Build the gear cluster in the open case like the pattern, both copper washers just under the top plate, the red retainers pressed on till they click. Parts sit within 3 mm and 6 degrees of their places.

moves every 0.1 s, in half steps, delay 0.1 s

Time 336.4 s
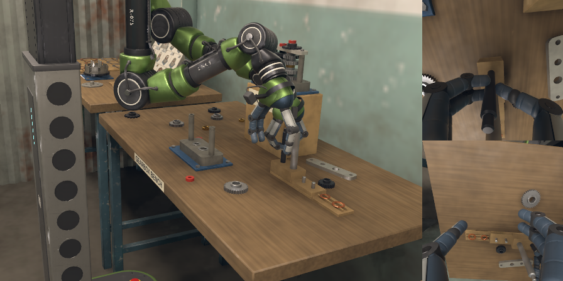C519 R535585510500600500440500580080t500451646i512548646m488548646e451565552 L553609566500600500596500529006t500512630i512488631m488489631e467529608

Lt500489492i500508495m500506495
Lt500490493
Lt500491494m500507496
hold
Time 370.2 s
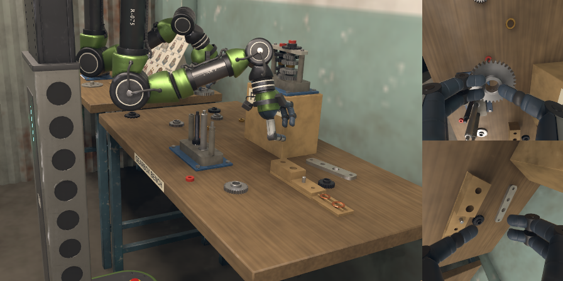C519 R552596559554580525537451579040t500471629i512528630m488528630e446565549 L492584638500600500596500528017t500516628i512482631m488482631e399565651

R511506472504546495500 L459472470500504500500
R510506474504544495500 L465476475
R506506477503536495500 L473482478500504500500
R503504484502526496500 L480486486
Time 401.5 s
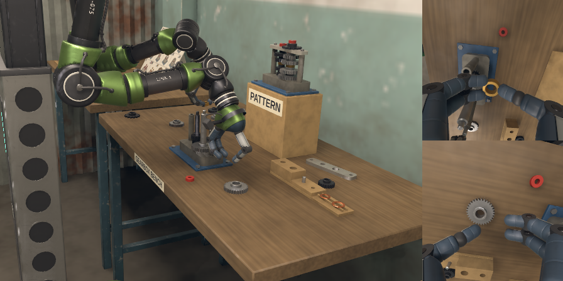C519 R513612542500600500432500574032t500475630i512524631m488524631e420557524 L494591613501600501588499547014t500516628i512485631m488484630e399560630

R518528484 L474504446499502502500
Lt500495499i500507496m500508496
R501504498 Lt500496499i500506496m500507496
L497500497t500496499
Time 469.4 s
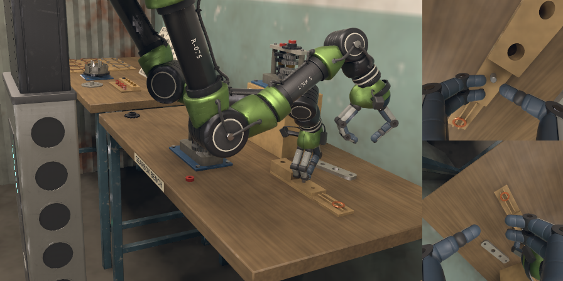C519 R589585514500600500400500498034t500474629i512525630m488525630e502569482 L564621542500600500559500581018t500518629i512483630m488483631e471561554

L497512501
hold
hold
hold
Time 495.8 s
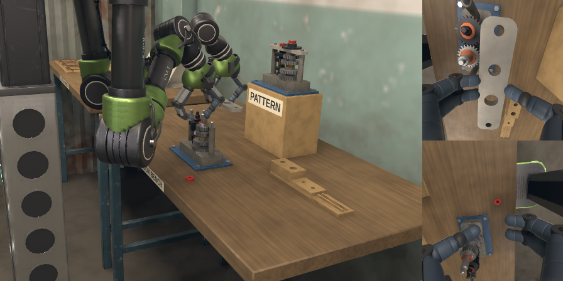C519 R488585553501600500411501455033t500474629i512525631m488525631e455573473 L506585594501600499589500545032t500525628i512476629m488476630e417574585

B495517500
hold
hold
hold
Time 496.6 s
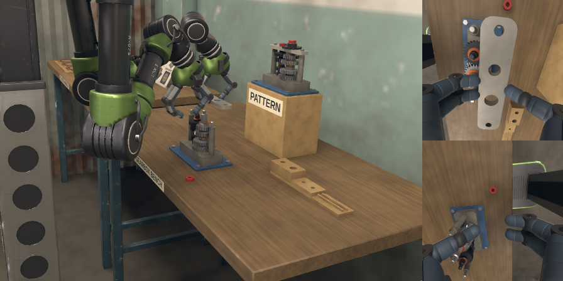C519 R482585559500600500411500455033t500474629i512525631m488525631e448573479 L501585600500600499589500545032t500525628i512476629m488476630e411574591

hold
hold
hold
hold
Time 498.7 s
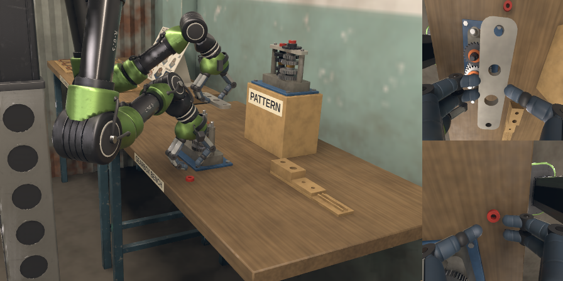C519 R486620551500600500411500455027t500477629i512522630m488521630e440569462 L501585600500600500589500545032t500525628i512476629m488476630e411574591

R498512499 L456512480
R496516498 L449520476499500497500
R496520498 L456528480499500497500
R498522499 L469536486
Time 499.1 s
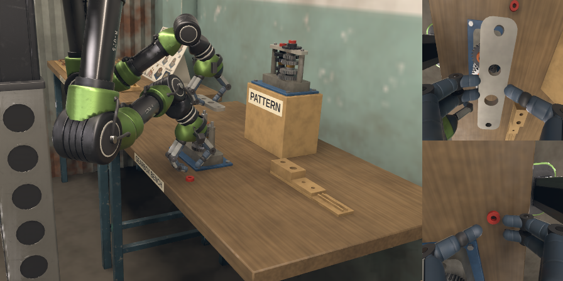C519 R486621551500600500411500455027t500477629i512522630m488521630e440569462 L496587597501600500589499545032t500525628i512476629m488476630e405574591

R500524500 L484538492
R500522500 L493534497
R500520500 L498528499
R498516499 L498524499
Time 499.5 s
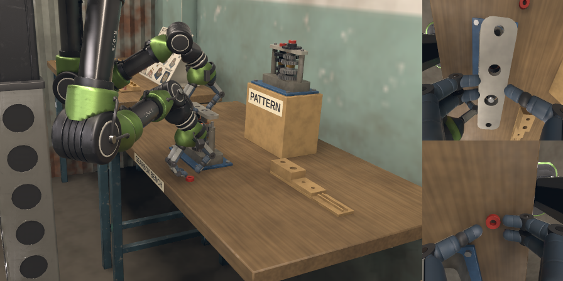C519 R486625551500600500411500455027t500477629i512522630m488521630e440568462 L492593595502600499589499545032t500525628i512476629m488476630e398574591

R498512499 L497522501
R498510499 L497522501
R498508499 L498518499
L498512499
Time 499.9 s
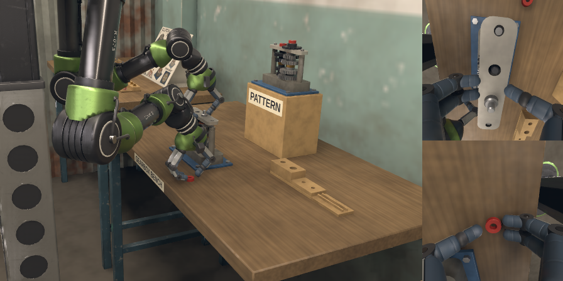C519 R486628551500600500411500455027t500477629i512522630m488521630e440568462 L492597595502600499589499545032t500525628i512476629m488476630e396574592

hold
hold
hold
hold
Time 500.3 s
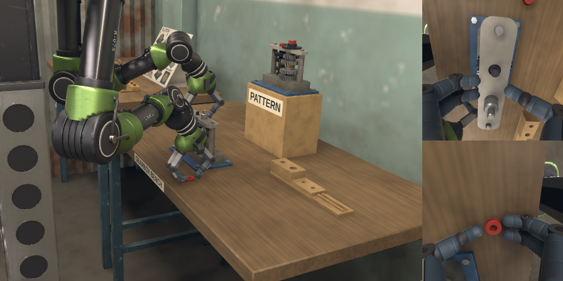C519 R486628551500600500411500455027t500477629i512522630m488521630e440568462 L492599595502600499589499545032t500525628i512476629m488476630e395574592

Rt500505500i500495500m500495500 Lt500492497i500507498m500507498
L498496499t500501500i500501500m500501500
Ri500495500m500495500 L498488499t500501500i500499500m500499500
Rt500504500i500495500m500495500 L498476499t500502500i500497500m500497500
Rt500504500i500495500m500495500 L498460499t500503500i500496500m500496500
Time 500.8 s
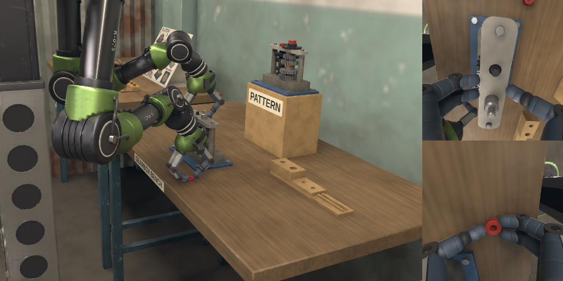C519 R486628551500600500411500455017t500482629i512516630m488516630e440568462 L492597595502600499589499545035t500527629i512474630m488474630e395574592

Rt500504500i500495500m500495500 L498448499t500505500i500495500m500494500
Rt500500501i500499500m500499500 L498444499
Rt500503498i500498498m500497498 L498448499m500497500
Rt500508495i500495497m500495497 L498464499t500502501i500498501
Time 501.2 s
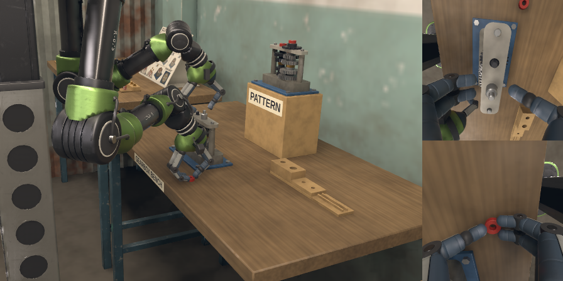C519 R486628551500600500411500455014t500483630i512514631m488514631e440568462 L492589595502600499589498545045t500531629i512470630m488469631e399574591

Rt500511493i500493496m500492496
Rt500509494
Rt500507497i500492496
Rt500507496m500492496
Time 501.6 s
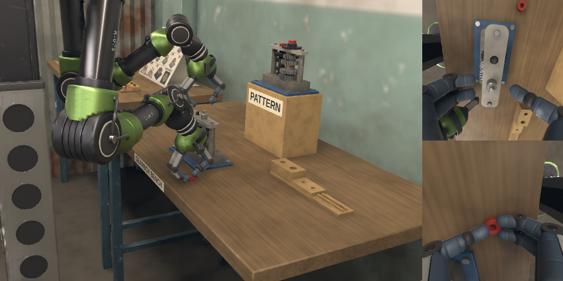C519 R486628551500600500411501455010t500486627i512514631m488514631e440568462 L492587595502600499589499545047t500533630i512469631m488469631e401574591

hold
R498494499 L496502514500496500500t500495500i500505500m500505500
R498484499 L490506535500490500500
R497466501 L479512565500482500500t500495500i500505500m500505500
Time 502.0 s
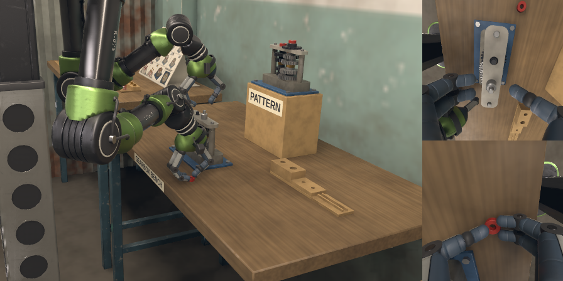C519 R486628551500600500411500455010t500486627i512514631m488514631e440568462 L492587596502600499589499546043t500531630i512470631m488470631e401574591

R498448504 L467518595500474500500t500498500i500501500m500501500
R499434506 L458522615500468500500t500495498i500504499m500503499
R499424511 L451524625502466501500t500498499i500502499m500501500
R500420515 L446524625502464501500t500494497i500505498m500505498
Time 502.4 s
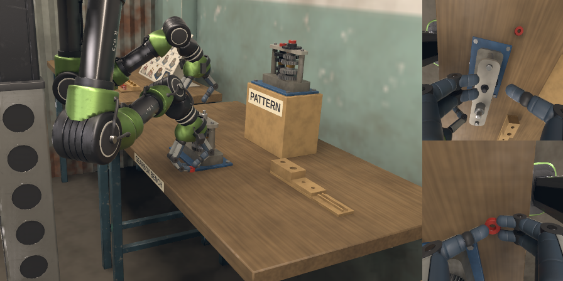C519 R486620551500600501411501455010t500486627i512514631m488514631e440569462 L487590611502600499582499558034t500526629i512474630m488474630e397574591

R500418520 L442526625502464501500t500501501i500500501m500501501
R502420525 L438526623502464501500
R500422533 L435528622502464501500m500499501
R501426540499502502500 L433526621502464501500i500499500
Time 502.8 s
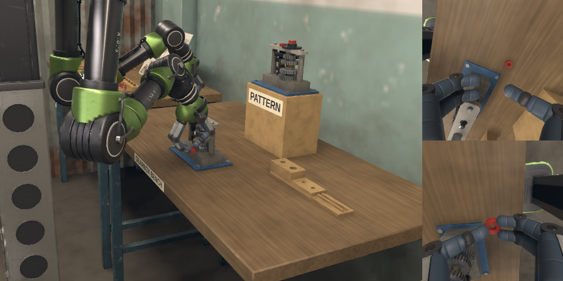C519 R487607555501600501411501455010t500486627i512514631m488514631e442570466 L478594631502600499568500573032t500525629i512476631m488476631e394574588

R501430549 L431526620502464501500
R503438556 L427528618504464502500
R502444563 L426528618504464502500
R502450567 L422528616504464502500
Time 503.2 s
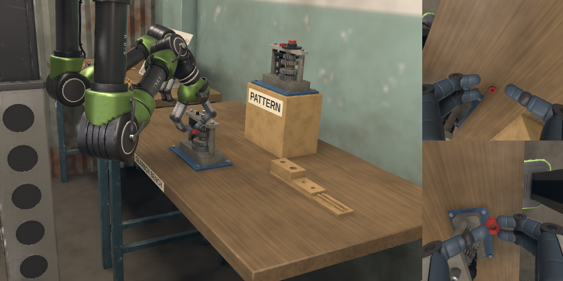C519 R487595564500600500411500455010t500486627i512514631m488514631e448573481 L466599653501600499550500586033t500526630i512475631m488476631e395574585

R502456572 L421528613502464501500
R502464576 L417528612502464501500
R503470579 L416528609502464501500
R504478581 L413530607502464501500
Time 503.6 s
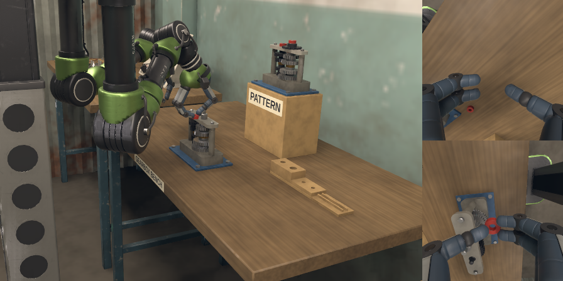C519 R488589575500600500410500455010t500486627i512514631m488514631e451574492 L455603669501600499535500594033t500526630i512475631m488476631e399574587

R504482581 L410530604501464503500
R504488581500500500500 L408532603501466503500
R504494581 L407532600501466503500
R503502579 L404536597502466501500
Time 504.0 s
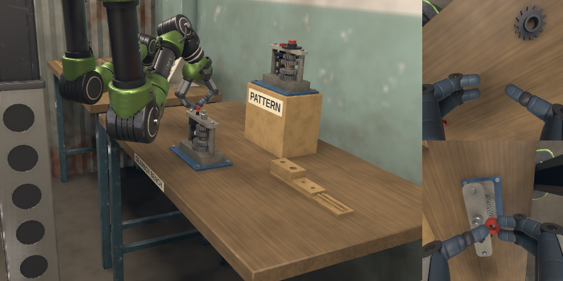C519 R489586590500600499410499455010t500486627i512514631m488514631e455573509 L439609689501600499513501599033t500526630i512475631m488476631e403574594

R504510572 L403538594502466501500
R502518558 L412540580502470501500
R502522538 L427540563504476502500
R500520520 L450534541504484502500
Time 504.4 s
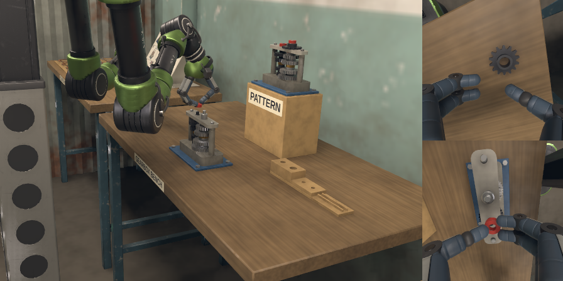C519 R489588600500600499411499455010t500486627i512514631m488514631e457571516 L426615701501600499498501600033t500526630i512475631m488476631e405574601

R501512507 L471520520
hold
hold
R499500497
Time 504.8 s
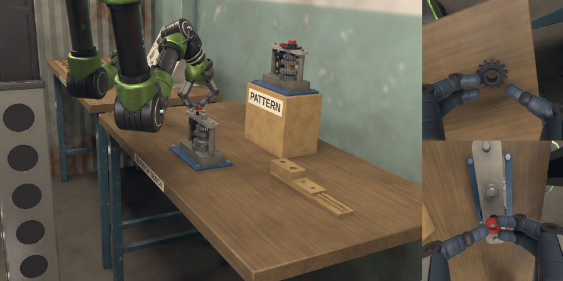C519 R489591602500600500410500455010t500486627i512514631m488514631e457571517 L421619705501600500492500600033t500526630i512475631m488476631e405573603

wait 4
R500498496 L502496496
hold
R500498496
L499498497
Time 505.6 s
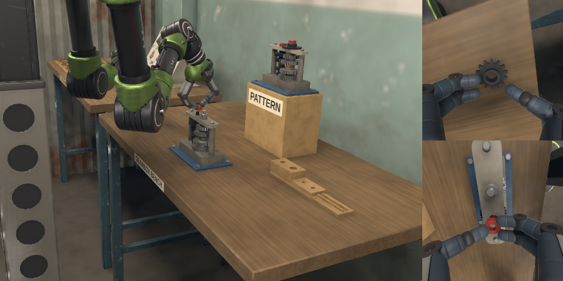C519 R489591602500600500410500455010t500486627i512514631m488514631e457571517 L421619705500600501492499600033t500526630i512475631m488476631e405573603

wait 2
R497498497501500494500 L499504497
R495498496502500490500 L498512499
R493498497504500486500 L496518498
R493500497505500485500 L496524498
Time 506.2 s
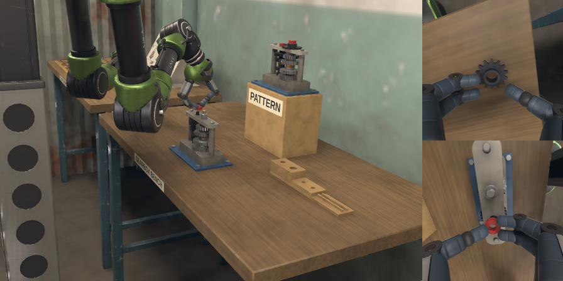C519 R489591602503600500410503455010t500486627i512514631m488514631e456571516 L421620705500600501492500600033t500526630i512475631m488476631e405573603

R495504497503500488500 L497526497
R497506497 L499528497500500500500
R499510497 L499524497
R501512498 L499520497
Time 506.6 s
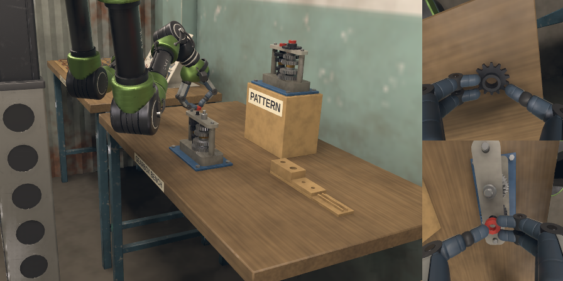C519 R489591602509600502411509456010t500486627i512514631m488514631e455572515 L421624705500600500492500600033t500526630i512475631m488476631e405574603

R499516497 L499514497500500500500
R499516497 L499512497
hold
R499506497
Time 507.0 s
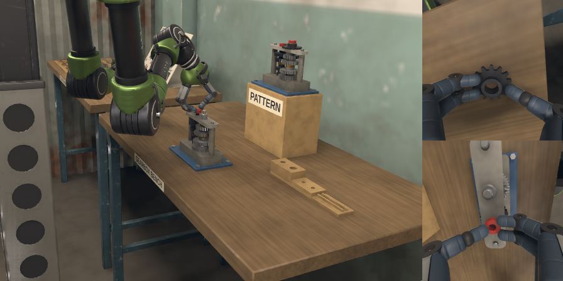C519 R489594602509600502411509456010t500486627i512514631m488514631e455572514 L421627705500600500492500600033t500526630i512475631m488476631e405574603

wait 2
R499500497
hold
R499502497t500512492i500489493m500489494
R499506497501500498500t500514491i500487492m500488493
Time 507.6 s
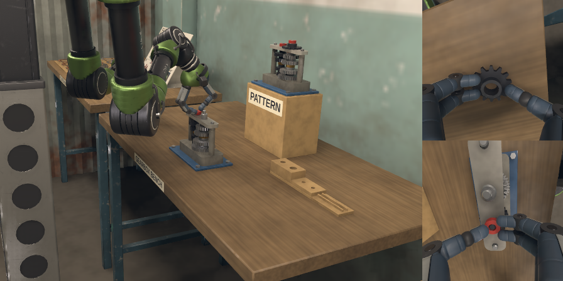C519 R489594602509600502411509456010t500486627i512514631m488514631e455572513 L421627705500600500492500600033t500526629i512475631m488476631e405573603

R499510497m500487493
R499514497
R500518496i500487493
R500520496
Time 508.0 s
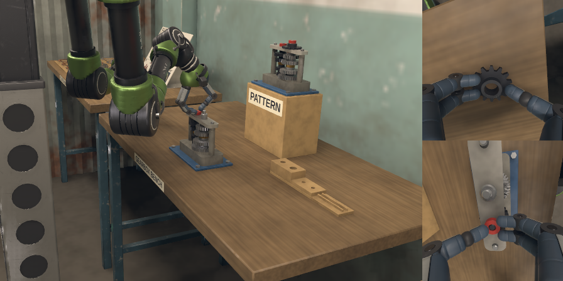C519 R489595602510599502411510456010t500486627i512513630m488514630e455572513 L421627705500600500492500600033t500526629i512475631m488476631e405573603

R500522496
hold
R500516496
R500508496
R500502496
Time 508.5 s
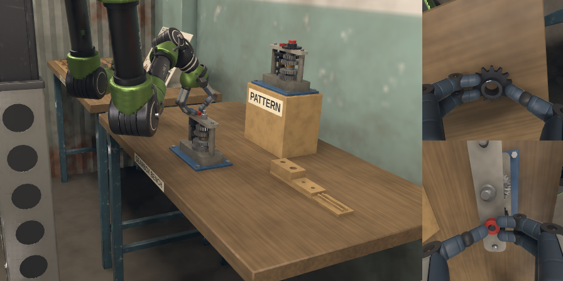C519 R489595602510599503411510456011t500486627i512513629m488513630e455572513 L421627705500600500492500600033t500526629i512475631m488476631e405573603

R499496497 Lt500501501
R499494497 Lt500501501
R499492497
hold
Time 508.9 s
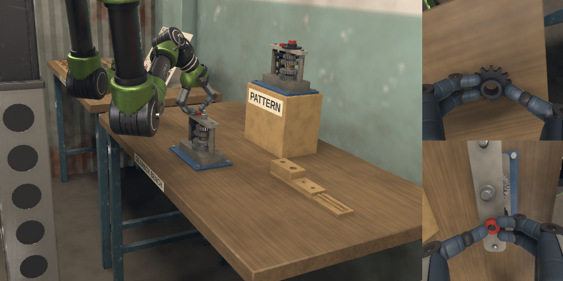C519 R489595602510600502411510456010t500486627i512513630m488513630e455572513 L421628705500600500492500600033t500525629i512475631m488476631e405574603

hold
hold
hold
R499500497t500512493i500490495m500490495 Lt500497501i500504500m500504500
R499502497t500504498i500497498m500497498 Lt500495500i500505500m500505500
